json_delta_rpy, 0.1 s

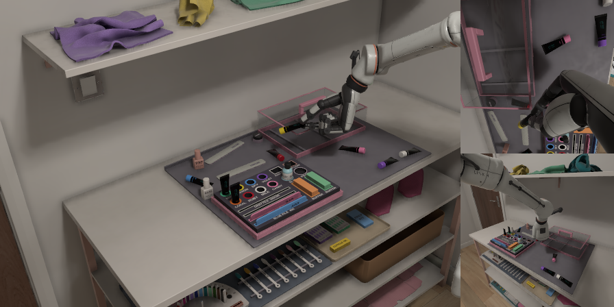R 711 -165 146, 85 37 -38, -33 -19 -92, 0, tips 21 58 176, 24 77 178, 9 64 90, -15 61 80, -31 59 73. Base. Camera 153 1184 931, 45 -72 -52, -86 -51 -5

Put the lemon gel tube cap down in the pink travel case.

{"arm": {"position": {"x": 6.4, "y": 11.1, "z": 0.8}, "rotation": {"roll": -2.6, "pitch": 2.6, "yaw": 6.3}}}
